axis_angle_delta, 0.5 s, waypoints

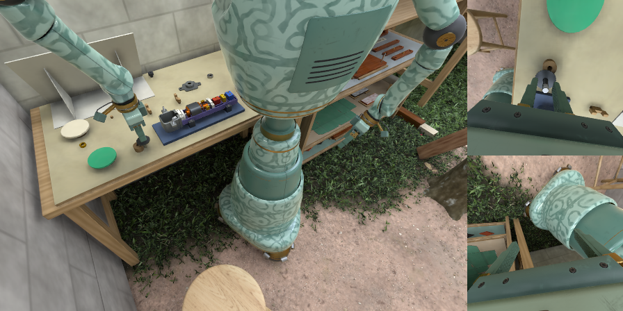R -23 -343 644, 11 44 -89, -53 78 32, 110. L 116 465 839, 0 -1 -100, 98 22 0, 30. Base. Camera -528 354 1408, 60 -21 -77, -34 -94 -1

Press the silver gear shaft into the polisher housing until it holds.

right position: 0.0 0.0 -0.1
left position: 0.0 0.1 -1.4; rotation: 0.59 0.22 0.77 0.7
base: 0.0 0.0 0.0
